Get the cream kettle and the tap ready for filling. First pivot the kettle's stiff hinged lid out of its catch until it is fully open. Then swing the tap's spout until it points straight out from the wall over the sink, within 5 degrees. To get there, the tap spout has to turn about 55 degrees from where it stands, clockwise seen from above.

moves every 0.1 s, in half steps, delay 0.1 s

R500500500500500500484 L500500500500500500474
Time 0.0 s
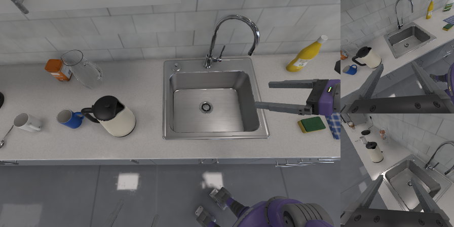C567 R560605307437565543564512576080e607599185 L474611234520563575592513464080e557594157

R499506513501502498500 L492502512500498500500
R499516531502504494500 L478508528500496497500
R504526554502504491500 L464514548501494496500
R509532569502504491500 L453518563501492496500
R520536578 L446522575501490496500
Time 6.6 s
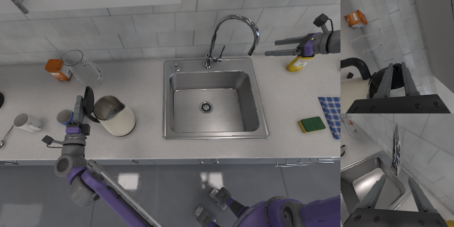C567 R595633375444564553569500572064e608597240 L406634323491500600521402502023e494632198

L492498501500500484500
L494498500
hold
hold
hold
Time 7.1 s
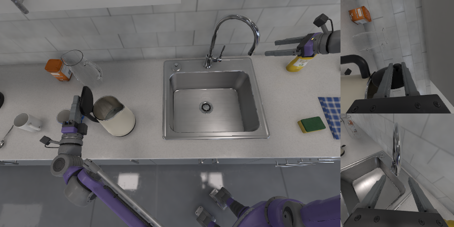C567 R595633375444564553569500572064e608597240 L404634324492502600512401503023e492635198

L501498498501498498521
hold
L500498500
hold
hold
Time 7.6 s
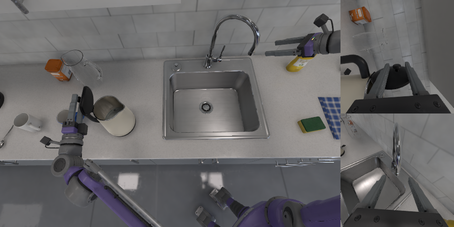C567 R595633374444564553569500572064e608597240 L404634323491501600512401502044e492635198

hold
R497504503 L500500497
R487518515 L502498483
R474534530 L500498466
R466544539 L501496448
R462548541 L499494431
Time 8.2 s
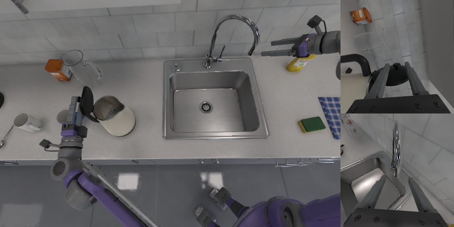C567 R591638379444564553569500572064e608598244 L404634318491501600511401502044e495628194

R463546539 L496488419
R467540535 L494486415
R472532526 L493486422
R481524518 L493486435
R489512509 L492488451
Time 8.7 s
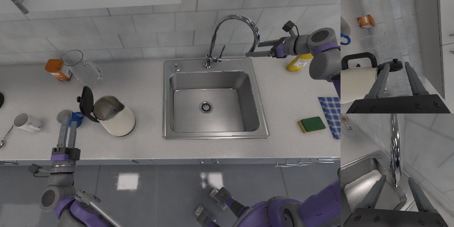C567 R583648388444564553569500572064e608601251 L403631299490501600512401502044e499618185

L493492465
R500500500 L497496482
hold
hold
hold
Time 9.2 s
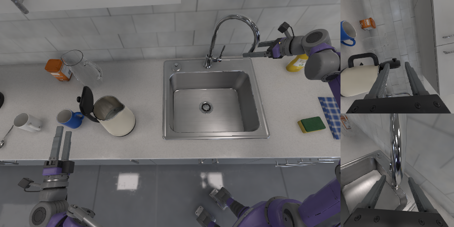C567 R581650389444564553569500572064e607602252 L402629291491501600512401502044e500616182

hold
R500498500498500499460
R500500500498500499460
R500500500500500500460
R500500500500500500460
R500500500500500500460
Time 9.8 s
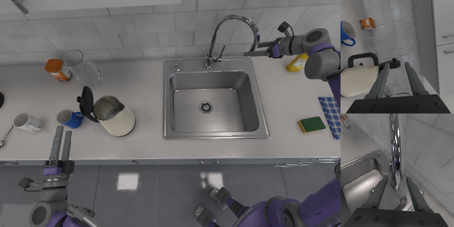C567 R581650389445564553569500572046e607602252 L402629291491501600511401502044e500616182

R500500500500500500469
hold
hold
R498500499
R491500486500502500500
R480500474500506500500
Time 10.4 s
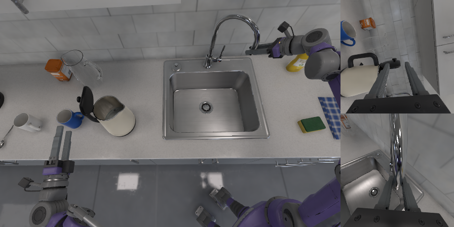C567 R581650389445564553570500572023e607602252 L402629291491501600512401502044e500616182

R466500460500506500500
R454500452500506500500
R441500452500508500500 L498500499
R433500452500508500500
R429500457500508500500
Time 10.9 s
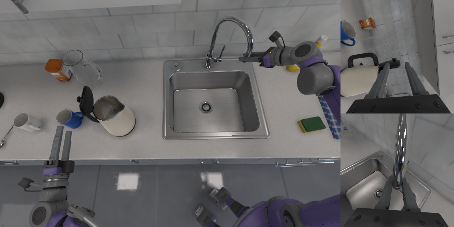C567 R571650378451564559576500564023e605597239 L402629291491501600512401502044e500616182

R425500464500508500500
R423500470500508500500
R423500478500508500500
R428500485500508500500
R437500490500506500500
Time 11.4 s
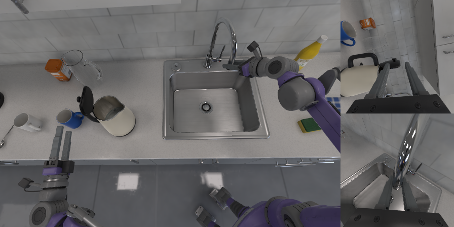C567 R552649370457564563583500556022e603595230 L402629291491501600512401502044e500616182

R451500495500502500500
R467500498500500500500
R482500500
hold
hold
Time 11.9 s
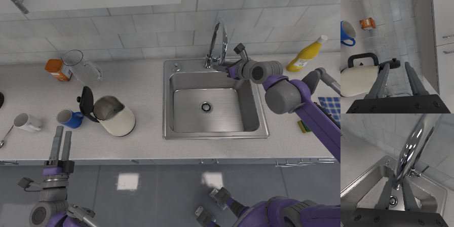C567 R543649369460564565585500553023e602595231 L402629291491501600512401502044e500616182

R497500500500498500537
hold
hold
hold
hold
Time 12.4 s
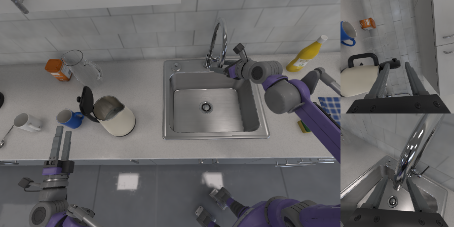C567 R543649369459564565585500553059e602595231 L402629291491501600511401502044e500616182

hold
hold
R504496493
R510486485
R517474475
R524464463
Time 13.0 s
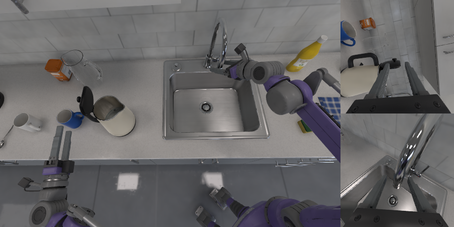C567 R544648368459564565585500553060e603595229 L402629291491501600511401502044e500616182

R529456454
R531450450
R529452451
R527458457
R522466466
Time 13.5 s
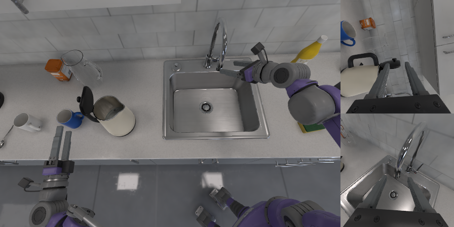C567 R551636356459564565585500553060e607594215 L402629291491501600512401502044e500616182

R517474475
R510484485
hold
R500498500
hold
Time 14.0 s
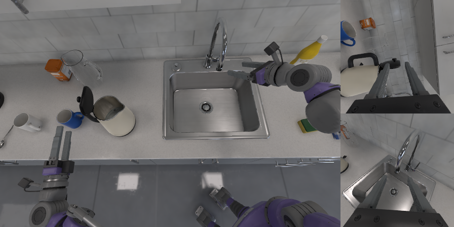C567 R555630349459564565585500553060e608594209 L402629291491501600512401502044e500616182

R500500500
hold
hold
hold
hold
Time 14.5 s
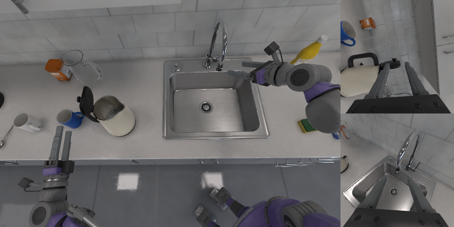C567 R555630350459564565585500553060e608594209 L402629291491501600512401502044e500616182

hold
hold
hold
hold
hold
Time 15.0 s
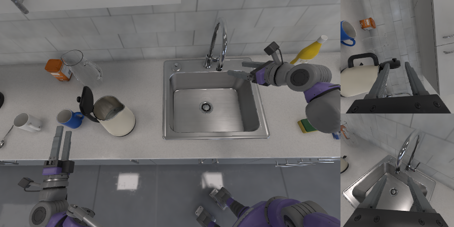C567 R555630350459564565585500553060e608594209 L402629291491501600512401502044e500616182

done
